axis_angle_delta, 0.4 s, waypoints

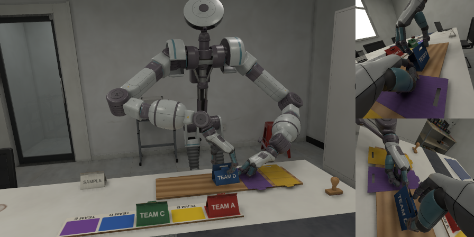R 532 -67 83, -6 -8 -100, 68 72 -10, 59, tips 22 18 153, 30 98 155, 6 97 154. L 509 65 -7, -13 -42 -90, -58 77 -28, 0, tips 44 -96 117, 40 -136 149, 7 -50 80. Base. Camera 1549 -427 564, -97 15 -21, 16 99 -6

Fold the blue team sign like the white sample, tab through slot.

right position: 0.5 0.5 -0.8; rotation: 0.16 0.04 0.99 2.6; gripper: 5.9; thumb: -0.1 0.0 0.0; index: 0.0 0.0 0.0
left position: -0.2 0.1 -0.9; rotation: 0.87 0.47 -0.12 2.4; thumb: 0.0 0.0 0.0; index: -0.4 1.2 0.4
base: 0.0 0.0 0.0
